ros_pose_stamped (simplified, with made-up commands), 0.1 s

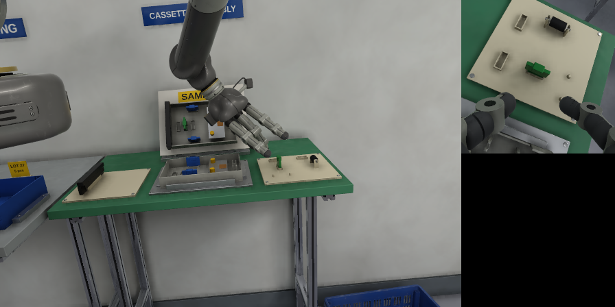R 642 70 84, 47 -30 -83, -32 -93 16, 49, tips 0 -37 176, 30 125 157, 0 35 178, -30 121 160. Base. Camera 48 -560 338, 59 75 -31, 76 -64 -8
pose: {position: {x: 0.6421, y: 0.0703, z: 0.0837}, orientation: {x: 0.947, y: -0.135, z: 0.263, w: 0.123}}
gripper: {position: 0.0490}
thumb: {thumb_x: 0.0000, thumb_y: -0.0374, thumb_z: 0.1758}
index: {index_x: 0.0303, index_y: 0.1249, index_z: 0.1569}
middle: {middle_x: 0.0000, middle_y: 0.0349, middle_z: 0.1782}
ring: {ring_x: -0.0303, ring_y: 0.1214, ring_z: 0.1599}
base: {forward: 0.0000, left: 0.0000, turn_left: 0.000}

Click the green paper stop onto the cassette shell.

pose: {position: {x: 0.6656, y: 0.0599, z: 0.0828}, orientation: {x: 0.928, y: -0.204, z: 0.273, w: 0.150}}
gripper: {position: 0.0491}
thumb: {thumb_x: 0.0000, thumb_y: -0.0377, thumb_z: 0.1758}
index: {index_x: 0.0303, index_y: 0.1248, index_z: 0.1570}
middle: {middle_x: 0.0000, middle_y: 0.0352, middle_z: 0.1782}
ring: {ring_x: -0.0303, ring_y: 0.1246, ring_z: 0.1568}
base: {forward: 0.0001, left: 0.0000, turn_left: 0.000}
